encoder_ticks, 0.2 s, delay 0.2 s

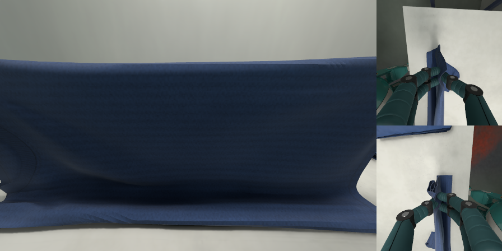R joints 86 90 -52 122 107 -97 -125, 378 -298 1041, -1 0 -100, -100 0 1, 0, tips 0 -9 145, 12 4 146, -12 4 146. L joints 92 95 -61 122 -72 93 51, 377 314 1041, 0 0 -100, 100 0 0, 0, tips 0 11 145, 12 -5 146, -12 -5 146. Torso joints 457. Base. Head 0 25. Camera 199 0 1035, 91 0 -42, 0 -100 0
3032,3077,1453,3438,3268,943,625,0,0,-9,145,12,4,146,-12,4,146,3095,3130,1359,3441,1231,3109,2630,0,0,11,145,12,-5,146,-12,-5,146,457,0,0,2048,2048,2333

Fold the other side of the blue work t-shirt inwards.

3020,3036,1434,3387,3236,942,601,0,0,19,128,12,-18,134,-12,-17,134,3101,3101,1312,3397,1207,3089,2603,0,0,-18,127,12,16,133,-12,16,134,458,0,0,2048,2048,2333
